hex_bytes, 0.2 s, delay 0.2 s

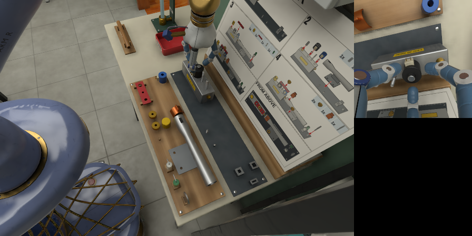R 70 490 484, 0 100 0, 34 0 94, 41, tips 0 -28 146, 25 14 146, -25 14 146. Base. Camera 593, 2 87 50, 100 -2 0

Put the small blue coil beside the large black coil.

9E37728E87F17F2891B6F800800800800800800800800800800800800
